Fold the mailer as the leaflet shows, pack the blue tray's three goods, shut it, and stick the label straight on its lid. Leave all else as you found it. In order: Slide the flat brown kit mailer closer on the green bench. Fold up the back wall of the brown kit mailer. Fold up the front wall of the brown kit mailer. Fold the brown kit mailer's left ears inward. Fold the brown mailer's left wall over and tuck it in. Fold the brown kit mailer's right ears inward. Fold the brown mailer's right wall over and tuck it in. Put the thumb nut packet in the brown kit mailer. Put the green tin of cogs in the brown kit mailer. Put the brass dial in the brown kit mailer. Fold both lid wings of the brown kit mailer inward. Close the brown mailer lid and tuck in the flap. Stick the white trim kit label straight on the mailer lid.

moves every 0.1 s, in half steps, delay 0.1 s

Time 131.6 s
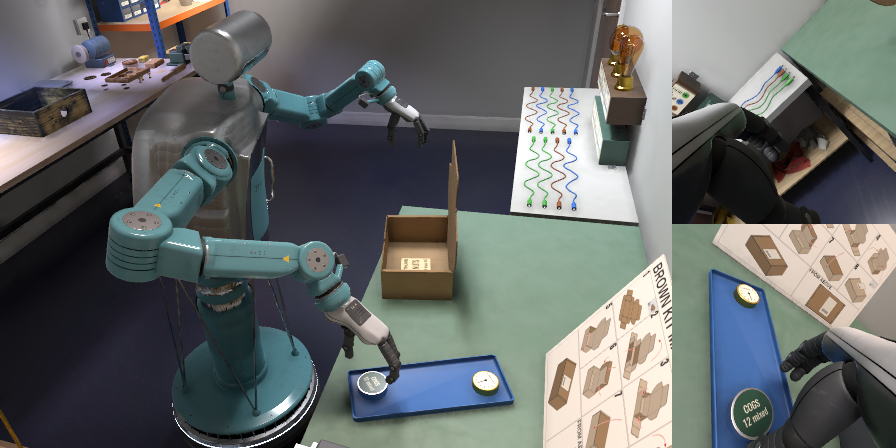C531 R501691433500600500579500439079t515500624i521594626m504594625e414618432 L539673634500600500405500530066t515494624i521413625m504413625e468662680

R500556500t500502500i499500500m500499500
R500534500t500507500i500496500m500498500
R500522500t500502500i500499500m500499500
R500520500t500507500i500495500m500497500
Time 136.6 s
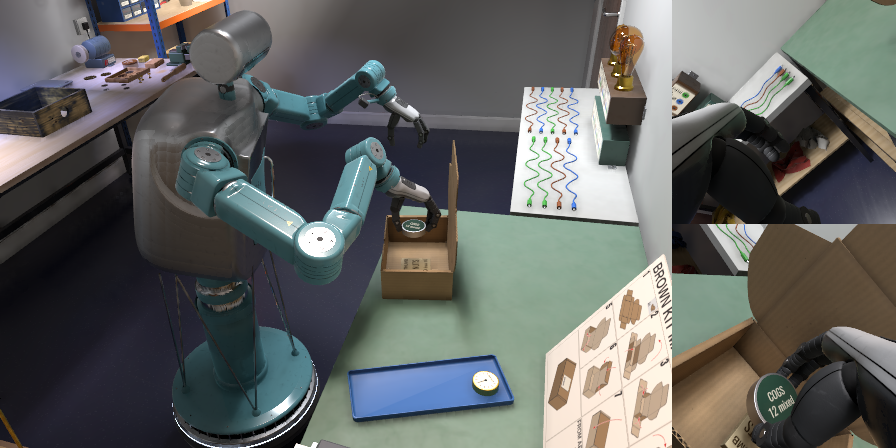C531 R533681534500600499600500505051t515515624i521581625m504580625e480650465 L539673634500600500405500530066t515494624i521413625m504413625e468662680

R506500521
hold
hold
hold
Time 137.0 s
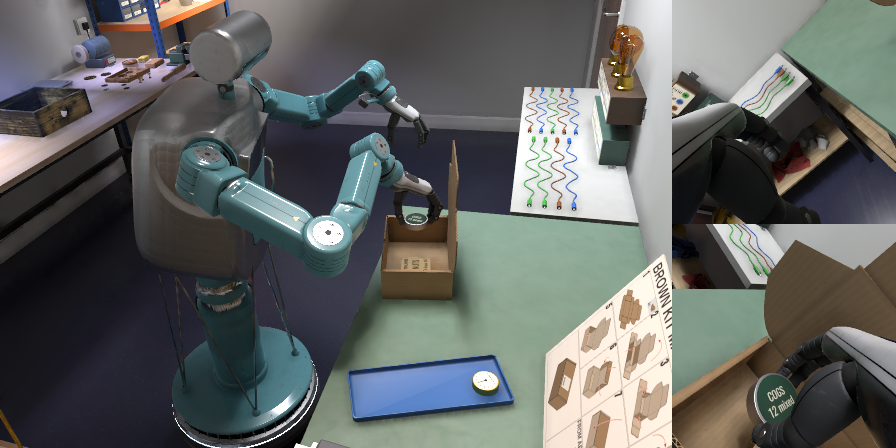C531 R535681539500600500600500509051t515515624i521581625m504580625e484651471 L539673634500600500405500530066t515494624i521413625m504413625e468662680

R500536498
R500570498
R498586500
R498578500
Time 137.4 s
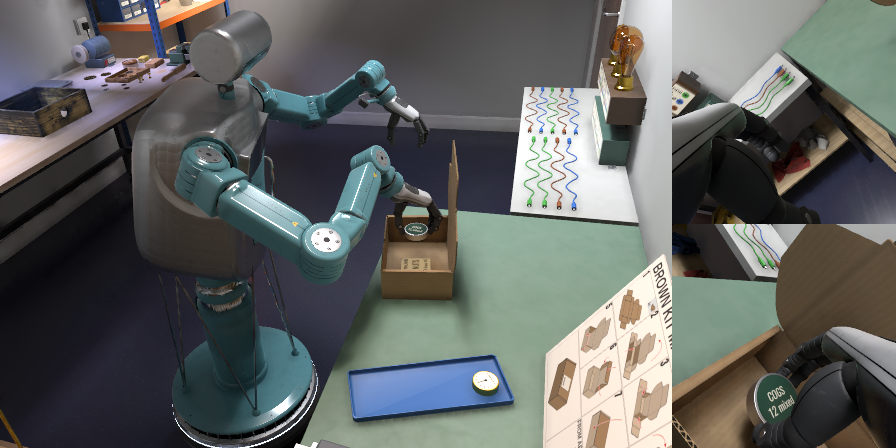C531 R534693539500600500600500509051t515515624i521581625m504580625e481657470 L539673634500600500405500530066t515494624i521413625m504413625e468662680

R500556500
R500532500e496508499
R500520500
R500516498
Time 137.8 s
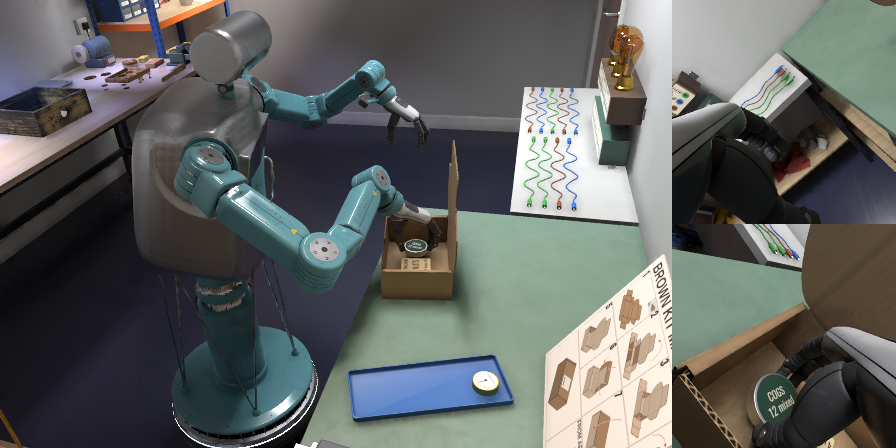C531 R534701539500600500600500509051t515515624i521581625m504580625e479660470 L539673634500600500405500530066t515494624i521413625m504413625e468662680

R500510498
hold
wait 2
R500502502t501505500i500497500m500498500
Rt499500500i500499500m500499500
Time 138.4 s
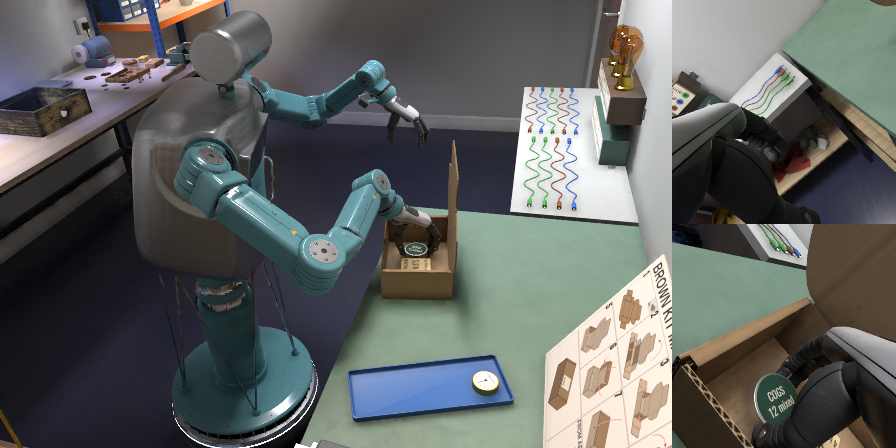C531 R534703539500600500600500509051t515514624i521581625m504580625e479661470 L539673634500600500405500530066t515494624i521413625m504413625e468662680

R500500500t500499500i500501500m500501500
R500496500t500499500i500502500m500502500
R500492500t500498500i500503500m500503500
R500486500t500498500i500503500m500503500
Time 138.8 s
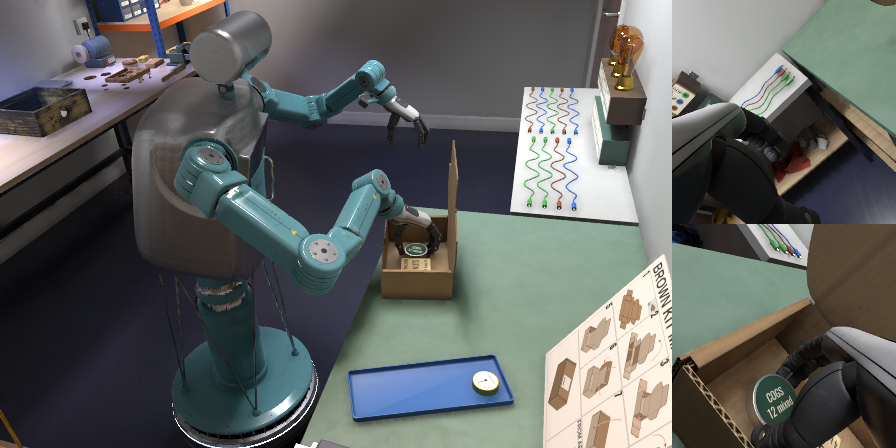C531 R534703539500600500600500509055t515512625i522583625m504582625e479661470 L539673634500600500405500530066t515494624i521413625m504413625e468662680

R500462500t500493500i500505500m500506500
R500434498t500494500m500504500
R500412500
R499406494500502500500m500501500e520452500
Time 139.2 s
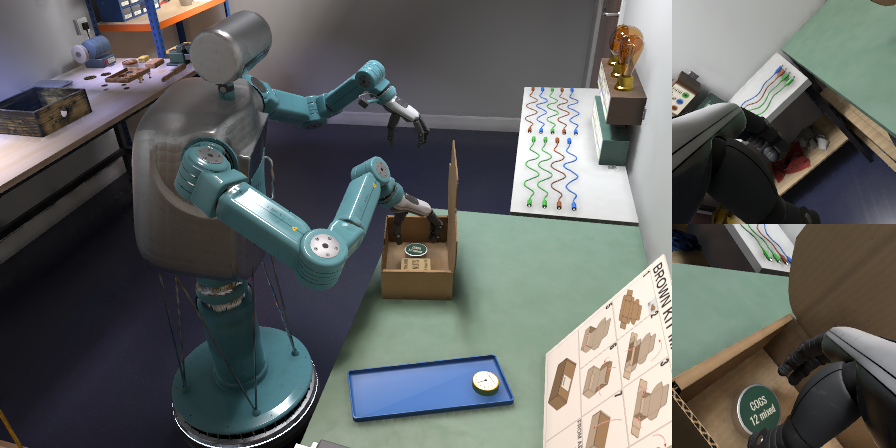C531 R534692539501600500600499509066t515506625i522588626m504587625e481658470 L539673634500600500405500530066t515494624i521413625m504413625e468662680

R492428469498508500500
R484458438498512500500
R478482417500516502500
R476496403500520502500
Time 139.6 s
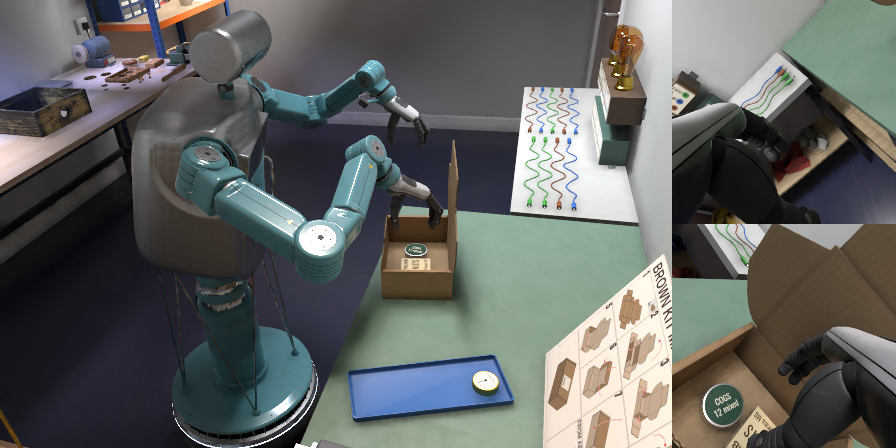C531 R532679530501600500600499502067t515506625i522588626m504588625e481650466 L539673634500600500405500530066t515494624i521413625m504413625e468662680

R473500399500520500500
R473500399500520500500
R475500399500520500500e433476433
R475502397500520502500
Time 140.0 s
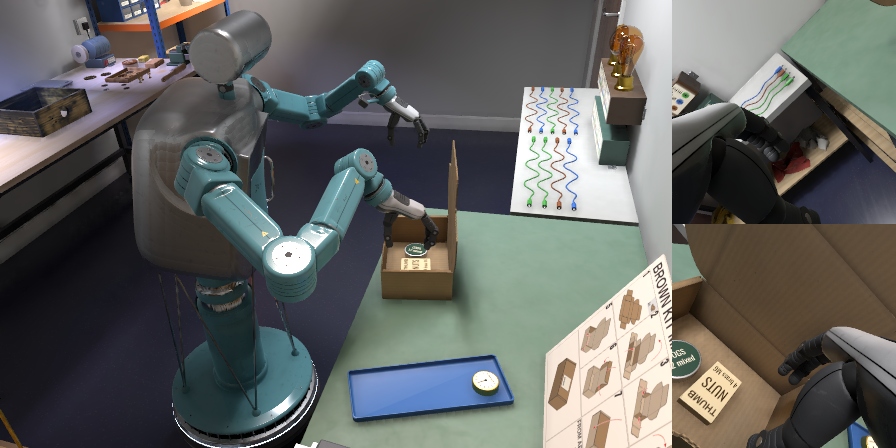C531 R526679506501600500599499486067t515505625i522588626m504588625e465647447 L539673634500600500405500530066t515494624i521413625m504413625e468662680

R475500397500520502500
R475500399498520500500
R475500399498520500500
R475502399500520500500
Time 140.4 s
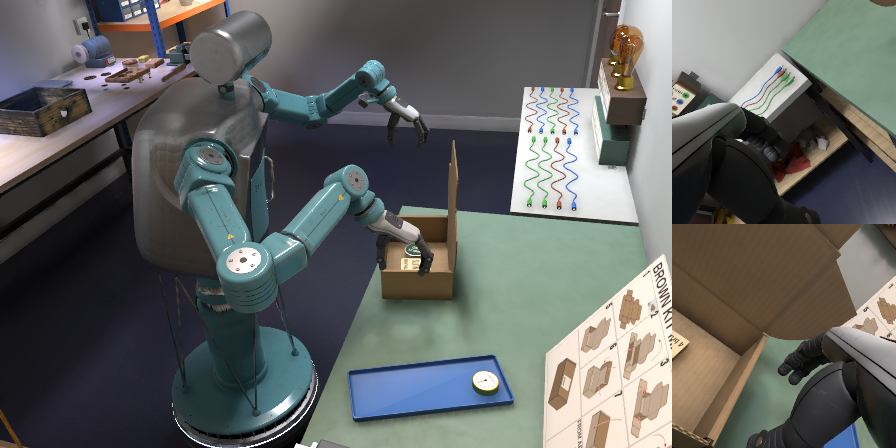C531 R521679487500600500596500473067t515505625i522588626m504588625e452642439 L539673634500600500405500530066t515494624i521413625m504413625e468662680

R484504395500520500500
R493506396500522500500
R499508396500522500500
R499510396500520500500
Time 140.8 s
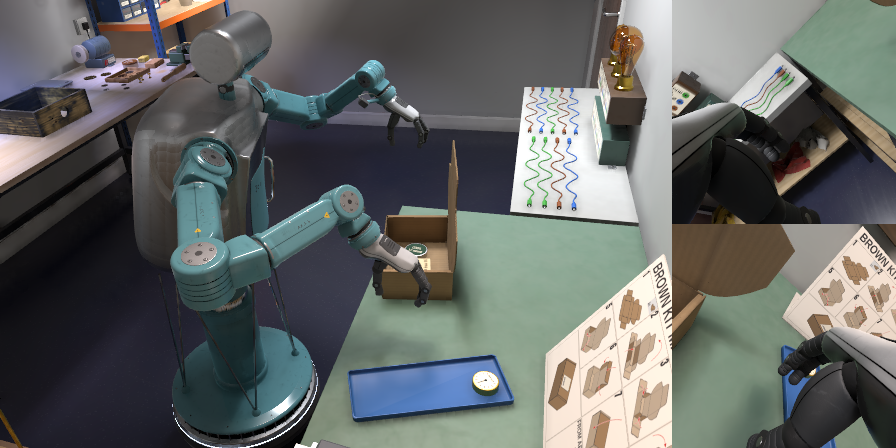C531 R518680465500600500591500459067t515505625i522588626m504588625e436635433 L539673634500600500405500530066t515494624i521413625m504413625e468662680

R499510394498520500500
R503510398498520500500
R532510421500520500500
R565510445500520500500
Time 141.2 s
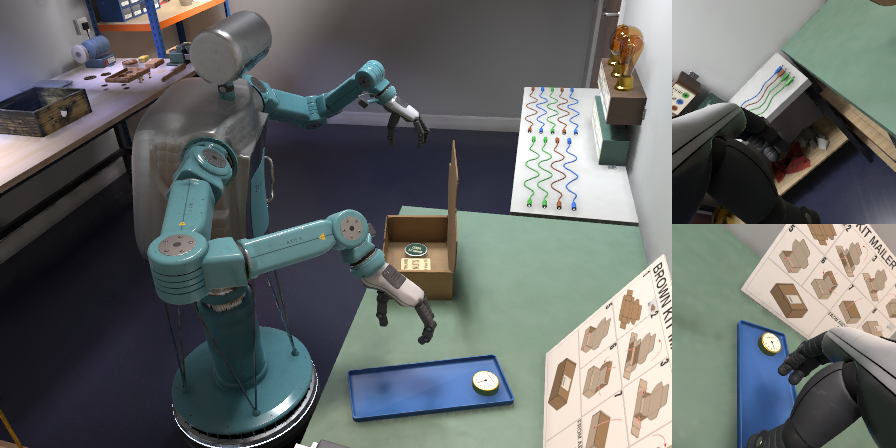C531 R520682442500600500583500444067t515505625i522588626m504588625e430630431 L539673634500600500405500530066t515494624i521413625m504413625e468662680

R589512463498520500500e585548521
R598514469498520500500e595546531
R603512473498520498500e601540540
R599514475498520498500
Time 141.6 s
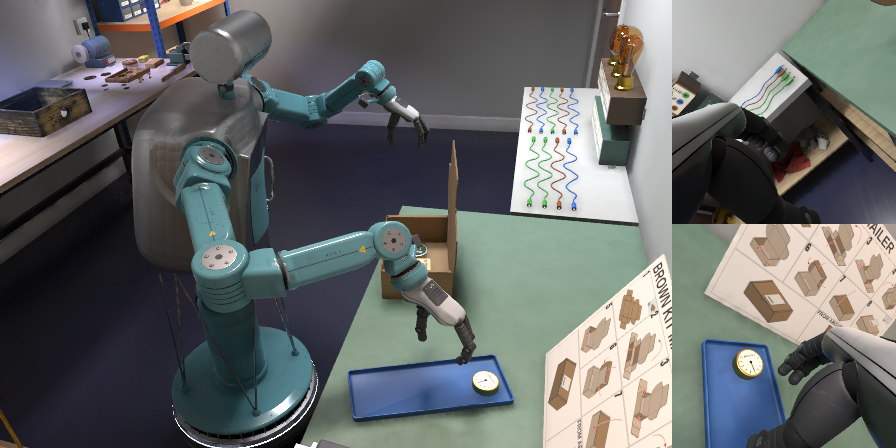C531 R537685435499600501575501434067t515505625i522588626m504588625e444638435 L539673634500600500405500530066t515494624i521413625m504413625e468662680

R584524482498516498500
R561530489498512498500
R533522494
hold
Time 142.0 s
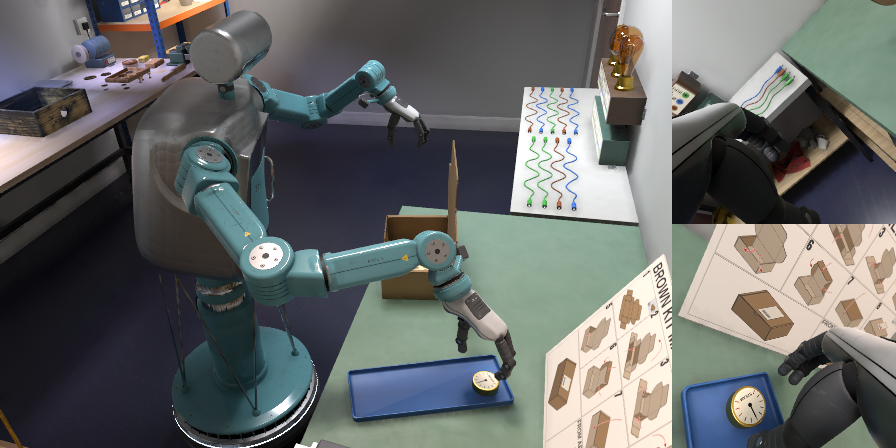C531 R552690431499600500567501426067t515505625i522588626m504588625e461644444 L539673634500600500405500530066t515494624i521413625m504413625e468662680

hold
hold
hold
R502530502i499500500
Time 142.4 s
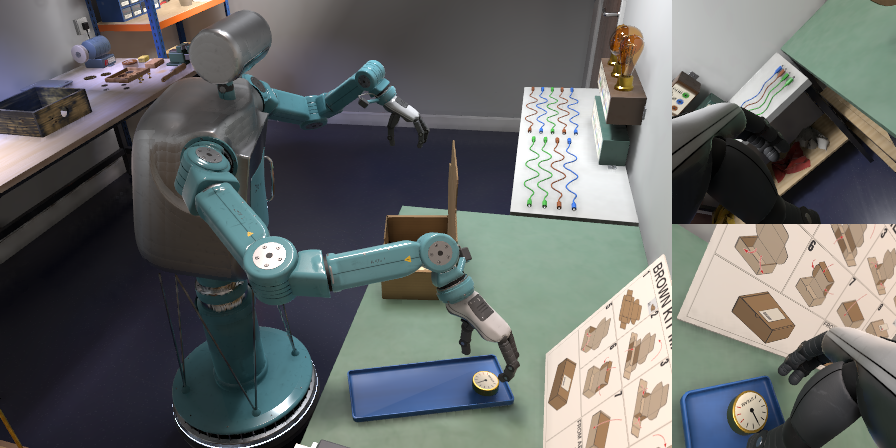C531 R553690431500600500567500426067t515505625i522588626m504588625e462644445 L539673634500600500405500530066t515494624i521413625m504413625e468662680

R502558502t500505500i499497500m500498500
R502554502t500502500i500498500
R500532500t500503500i500498500
R500522500t500509500i500494500m500496500
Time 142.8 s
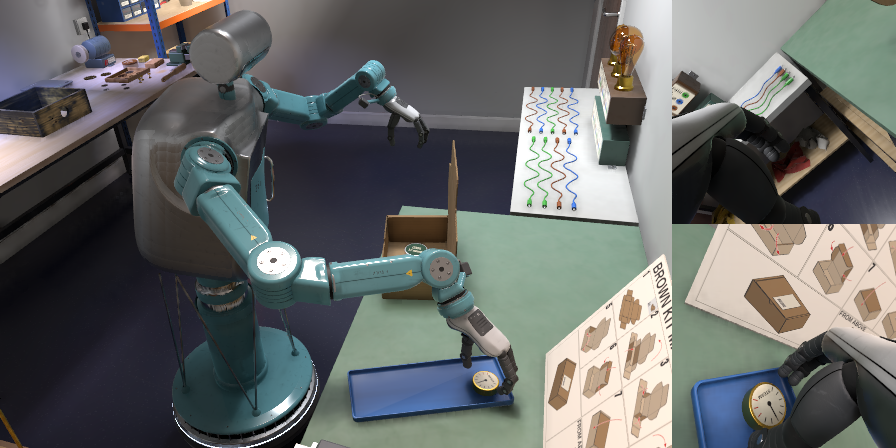C531 R553700431500600500567500426063t515508625i521586626m504586625e463648447 L539673634500600500405500530066t515494624i521413625m504413625e468662680

R500520500t500501500i500499500m500499500
R500512500m500499500
R500504500i500502500
hold
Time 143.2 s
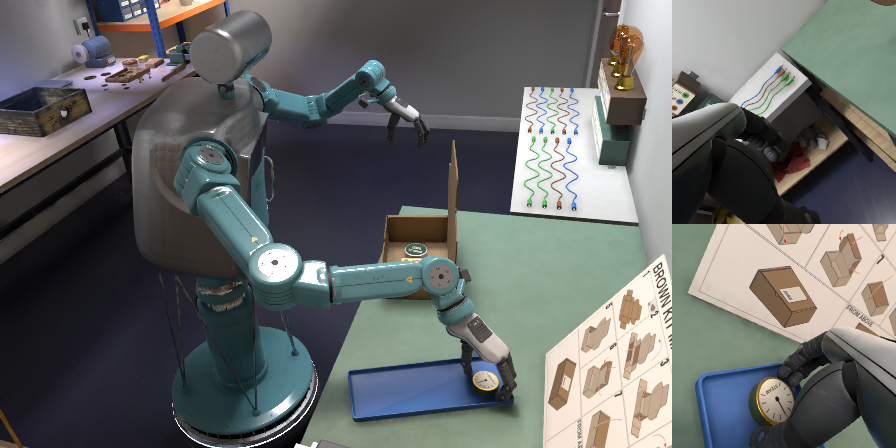C531 R553703431500600500567500426059t515510625i521584626m504584625e463649447 L539673634500600500405500530066t515494624i521413625m504413625e468662680

hold
Rt500502500i500498500m500497500
Rt500508500i500492500m500492500
Rt500501500i500499500m500499500
Rt500505500i500497500m500499500
Rt500501500i500497500m500498500
Rt500504500i500495500m500495500
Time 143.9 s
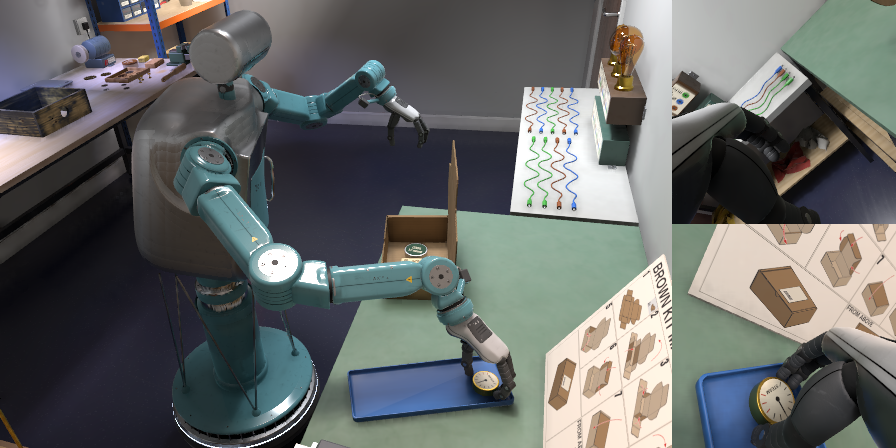C531 R553703431500600500567500426051t515514625i521580626m504581625e463649447 L539673634500600500405500530066t515494624i521413625m504413625e468662680

Rt500504500i500495500m500495500
Rt500504500i500496500m500496500
Rm500499500
Rt500508499i500494499m500499500
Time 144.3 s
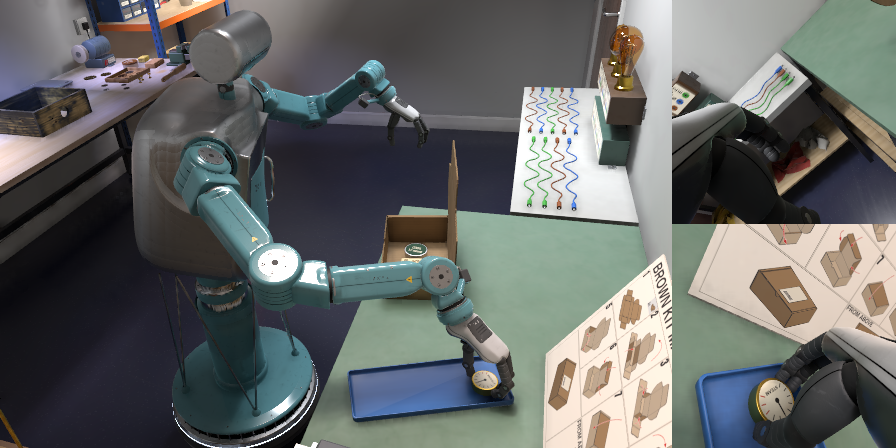C531 R553703431500600500567500426043t515517625i521576626m504575625e463649447 L539673634500600500405500530066t515494624i521413625m504413625e468662680

Rt501515497i500490498m500497499
Rt501515497
Rt502516497i499488498m500494499
Rt501514497
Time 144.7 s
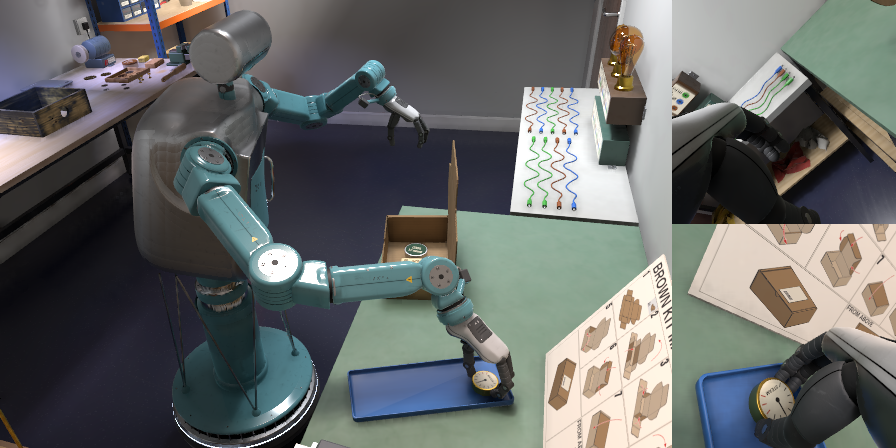C531 R553703431500600500567500426040t515519624i522575626m504574625e463649447 L539673634500600500405500530066t515494624i521413625m504413625e468662680

Rt501513498i499489498m500495499
Rt501512498i500490498m500496499
Rt501511498i500491498m500497499
Rt501510499i500492499
R500488500t501509499i499493499m500498500
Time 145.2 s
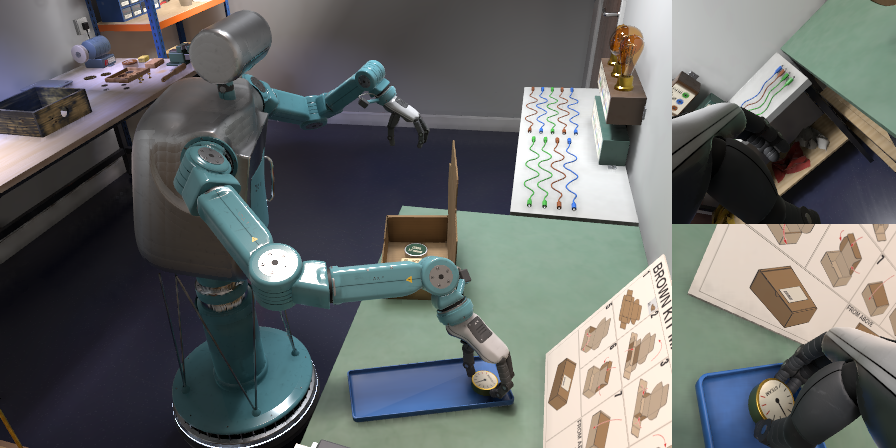C531 R553703431500600500567500426041t515518624i521574625m504573625e463649447 L539673634500600500405500530066t515494624i521413625m504413625e468662680

R500466500
R496444503
R487432507500498500500t501509499i500494499
R464438515500492500500t501508499m500499499
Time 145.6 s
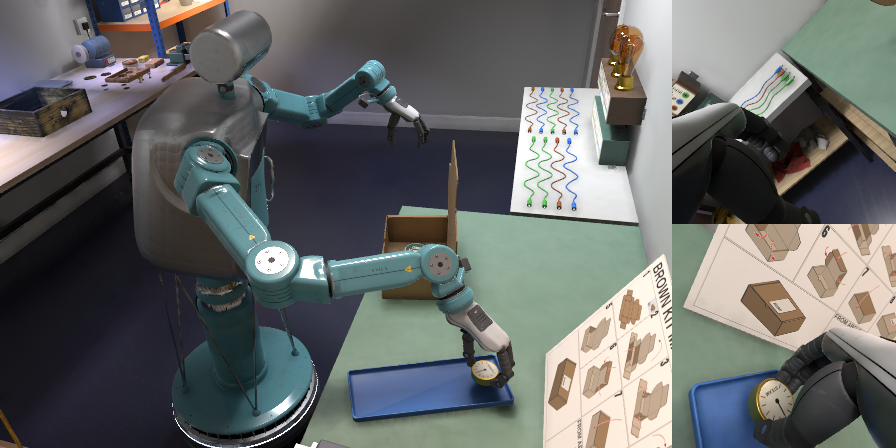C531 R552695431500600500567499426041t515518625i521575625m504574625e462647446 L539673634500600500405500530066t515494624i521413625m504413625e468662680

R436456528500486500500e435470455
R415472536502482502500
R408478540502480502500t500509499m500498500
R410478543502478502500t501511499i500493499
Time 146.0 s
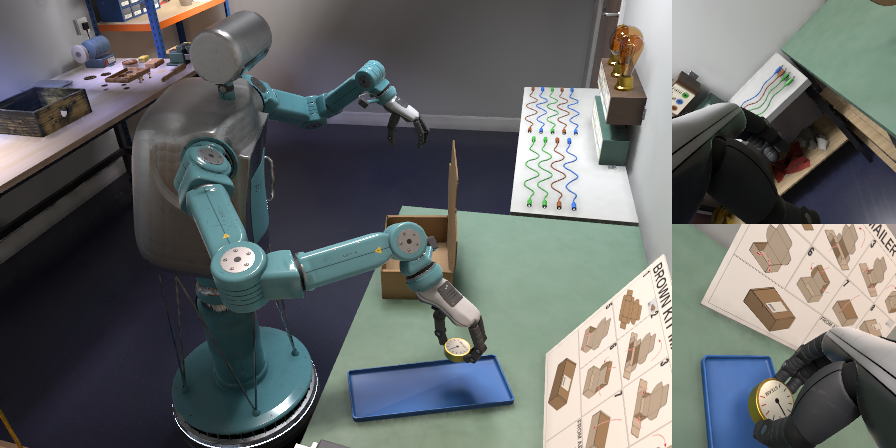C531 R538686437501600500575499434041t515518625i521575625m504574625e450641438 L539673634500600500405500530066t515494624i521413625m504413625e468662680

R418480550500478502500i500492499
R439482564500480502500t501510498
R465488584502480502500t500508498i499493499
R484492599502478502500t500506499i499495499
